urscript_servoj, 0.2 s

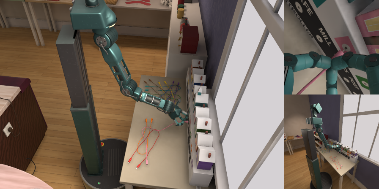R joints 24 15 66 39 -75 25, 563 -116 123, 67 -12 -73, 21 -92 34, 2, tips 0 -9 137, 6 3 135, -11 6 137. Torso joints 845. Base. Camera 171 -1120 1309, 7 74 -67, 100 -8 2
servoj([0.4201, 0.2667, 1.1524, 0.6862, -1.3104, 0.4294])
rq_move(252)
set_thumb([0.000, -0.009, 0.137])
set_index([0.006, 0.003, 0.135])
set_middle([-0.011, 0.006, 0.137])
set_torso([0.845])
set_base([0.000, 0.000, 0.0000])

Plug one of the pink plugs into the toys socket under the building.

servoj([0.4167, 0.2936, 1.1128, 0.6886, -1.2958, 0.4233])
rq_move(255)
set_thumb([0.000, 0.002, 0.129])
set_index([-0.005, -0.003, 0.126])
set_middle([0.001, -0.001, 0.127])
set_base([0.000, 0.000, -0.0004])
